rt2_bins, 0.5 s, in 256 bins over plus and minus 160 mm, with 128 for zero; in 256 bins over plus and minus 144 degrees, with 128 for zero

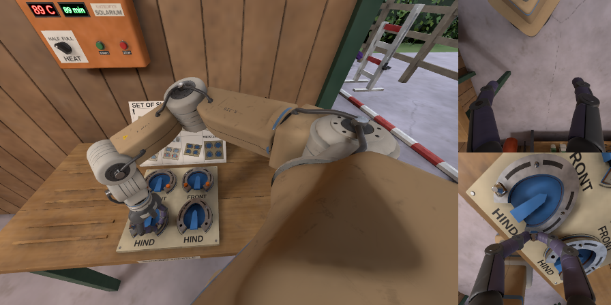R 385 -122 58, 0 0 -100, 1 -100 0, 9, tips 0 -15 145, 0 11 146. L 307 314 96, 0 0 -100, -63 77 0, 126, tips 0 74 147, 0 -73 147. Base. Head -56 44. Camera 65 -67 610, 40 -60 -70, -83 -56 0

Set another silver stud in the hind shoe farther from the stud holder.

0 127 129 127 128 128 75 255 128 128 128 128 128 128 128 128 128 128 128 128 0 128 128 128 128 128 128 128 128 128 128 128
